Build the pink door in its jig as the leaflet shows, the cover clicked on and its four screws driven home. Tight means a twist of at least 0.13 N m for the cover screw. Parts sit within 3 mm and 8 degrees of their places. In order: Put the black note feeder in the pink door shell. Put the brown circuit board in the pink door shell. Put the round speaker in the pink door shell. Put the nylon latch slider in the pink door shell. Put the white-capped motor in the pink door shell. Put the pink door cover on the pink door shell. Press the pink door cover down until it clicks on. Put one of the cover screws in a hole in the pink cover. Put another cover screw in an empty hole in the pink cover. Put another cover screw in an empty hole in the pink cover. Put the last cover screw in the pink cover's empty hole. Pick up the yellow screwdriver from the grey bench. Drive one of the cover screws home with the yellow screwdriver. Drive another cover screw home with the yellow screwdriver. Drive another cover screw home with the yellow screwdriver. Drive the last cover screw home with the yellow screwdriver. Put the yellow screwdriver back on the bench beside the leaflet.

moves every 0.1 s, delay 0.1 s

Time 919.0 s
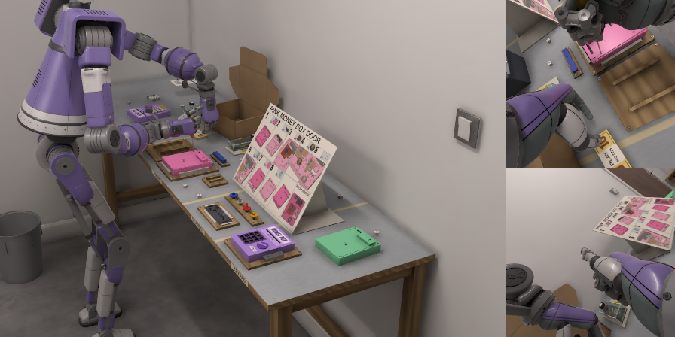C526 R452741860564496576575488436000t567594580i523544559m505542550r488541547e377728775 L449763886470582549457443570018t515476624i515430625m507457574r490460566e393691915

R505507496503517499500
R505507496503515499500
R503507497503510499500
hold
R500507498504502499500
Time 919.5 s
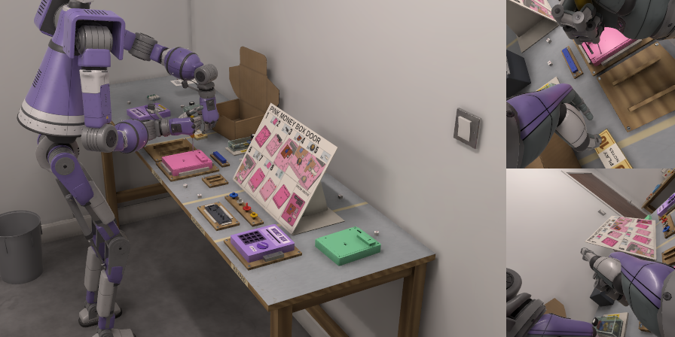C526 R455741858578496562561487422000t568594580i523544559m506542550r488541547e373731785 L449763886470582549457443570018t515476624i515430625m507457574r490460566e393691915

hold
R500507499503502499500
R502506497503508499500
R505506494504515498500e500504524
R505506494503517498500
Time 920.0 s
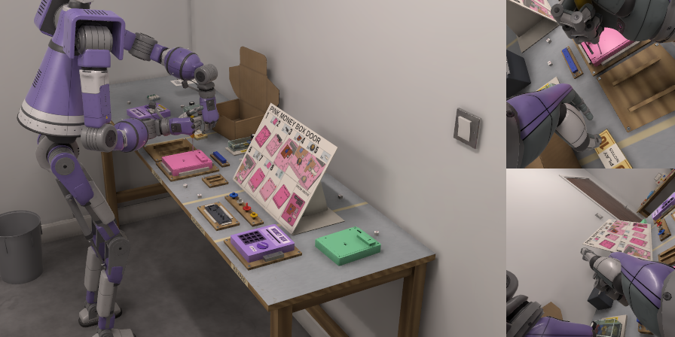C526 R456741857584496554553488416000t568594580i523544559m506542550r488541547e372731789 L449763886470582549457443570018t515476624i515430625m507457574r490460566e393692915

R504507495503516498500
R502507496503510498500
hold
R500507498503502498500
hold
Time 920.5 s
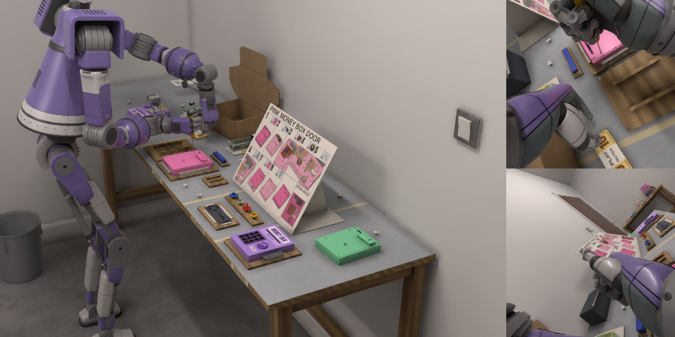C526 R457741855591496542541487410000t568594580i523544559m506542550r488541547e371732796 L449763886470582549457443570018t515476624i515430625m507457574r490460566e393692915

R500505499
R499498497
R498492495
R499490497
R500495499
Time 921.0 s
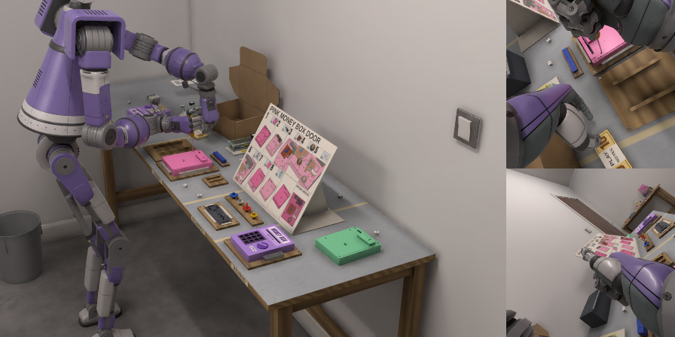C526 R457739854591494541540489409000t567594580i523544559m505542550r488541547e370732795 L449763886470582549457443570018t515476624i515430625m507457574r490460566e393692915

hold
hold
R496499504500485500500
R491498508500469500500
R484498510500454499500e526481424
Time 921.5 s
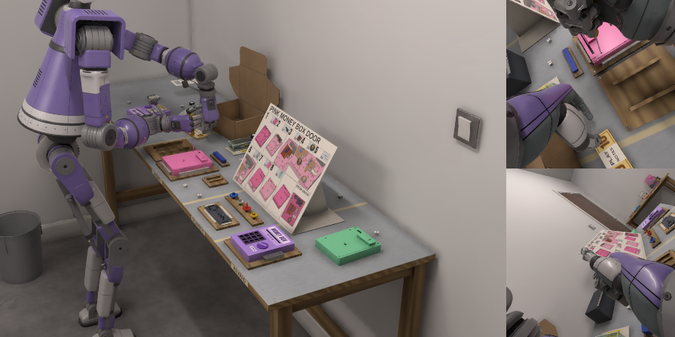C526 R455738856581493559558489419000t567594580i523544559m505542550r488541547e372731785 L449763887470582549457443570018t515476624i515430625m507457574r490460566e393691915

R480499511501446499500e546468419
R476500508500440500500e562454424
R475500503500440500500e571447444
R476501497499442500500e575444465
R480503492498446500500
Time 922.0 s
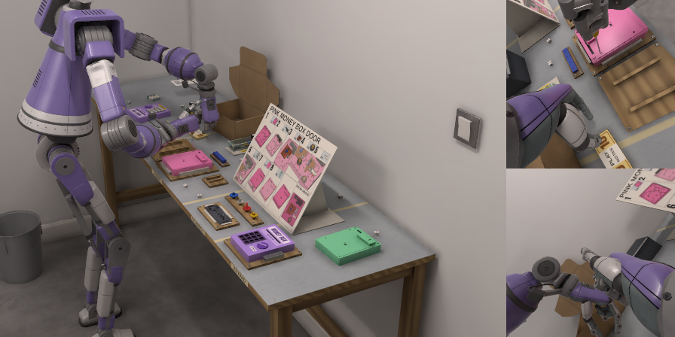C526 R440737862493491599599488506000t567594580i523544559m505542550r488541547e403709753 L449763886470582549457443570018t515476624i515430625m507457574r490460566e393692915

R485502489498453501500
R488502489498462501500
R491503492499472500500
R495505494499482500500
R497504497499490500500
